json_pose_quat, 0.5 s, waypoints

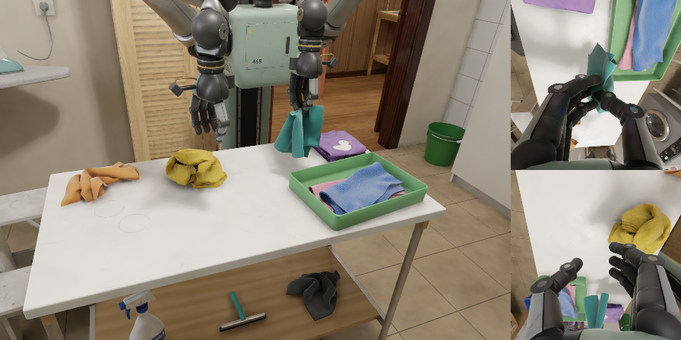R 553 -356 1000, -1 0 -100, -98 -18 1, 40, tips 0 -30 145, 23 28 147, 0 28 147, -23 28 147. L 507 -77 1011, 13 -6 -99, 99 2 13, 0, tips 0 5 143, 23 -2 144, 0 -12 147, -23 -2 144. Base. Camera 1327 -592 1374, -78 36 -51, 40 92 3
{"right": {"position": [0.553, -0.356, 1.000], "rotation": [0.003, 0.769, -0.639, -0.003], "gripper": 0.040, "thumb": [0.000, -0.030, 0.145], "index": [0.023, 0.028, 0.147], "middle": [0.000, 0.028, 0.147], "ring": [-0.023, 0.028, 0.147]}, "left": {"position": [0.507, -0.077, 1.011], "rotation": [0.068, 0.700, 0.711, 0.023], "gripper": 0.000, "thumb": [0.000, 0.005, 0.143], "index": [0.023, -0.002, 0.144], "middle": [0.000, -0.012, 0.147], "ring": [-0.023, -0.002, 0.144]}, "base": [0.000, 0.000, 0.000]}

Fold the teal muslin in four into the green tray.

{"right": {"position": [0.553, -0.355, 1.000]}, "left": {"position": [0.514, -0.067, 1.018], "rotation": [0.165, 0.688, 0.700, -0.102], "thumb": [0.000, -0.003, 0.140], "index": [0.023, -0.001, 0.144], "middle": [0.000, -0.002, 0.144], "ring": [-0.023, -0.001, 0.144]}, "base": [0.000, 0.000, 0.001]}
